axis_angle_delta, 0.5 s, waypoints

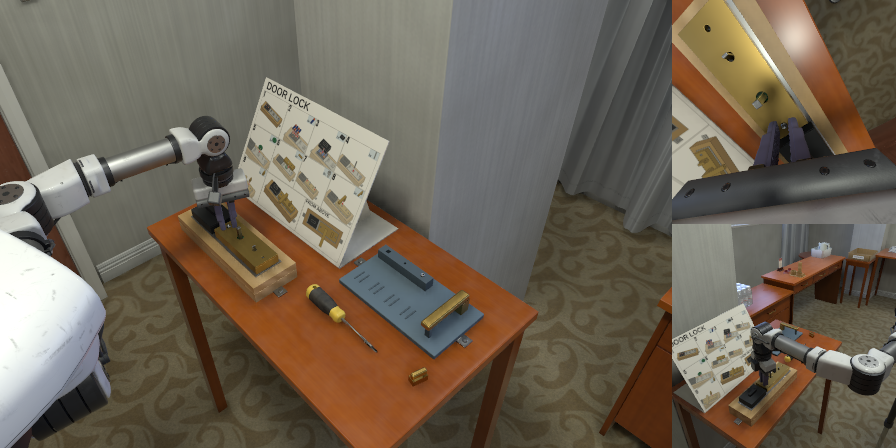R 763 173 82, 0 0 -100, -74 67 0, 14. Base. Camera 79 -504 865, 65 38 -65, 48 -88 -4

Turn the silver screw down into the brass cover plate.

position: 0.0 0.0 0.0; rotation: 0.00 0.00 1.00 58.4
base: 0.0 0.0 0.0
